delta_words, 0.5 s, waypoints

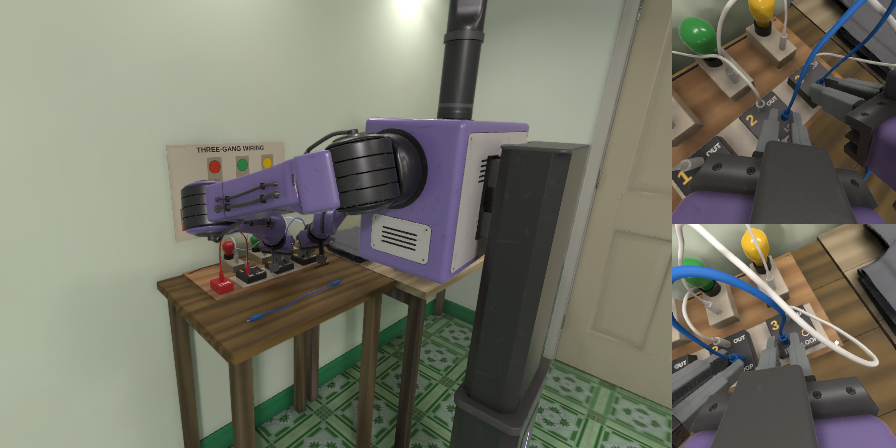R -91 436 1119, -35 71 61, 87 0 50, 18. L -154 435 1068, 9 70 71, 99 0 -13, 18. Base. Camera 498, 1 29 96, 100 -3 0

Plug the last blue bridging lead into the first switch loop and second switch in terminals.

R right 47 up 34 near 41 tipnear 3 ccw 25 tipright 22 open 12 L left 9 up 34 near 88 tipnear 22 cw 7 tipleft 10 open 12 B500500500
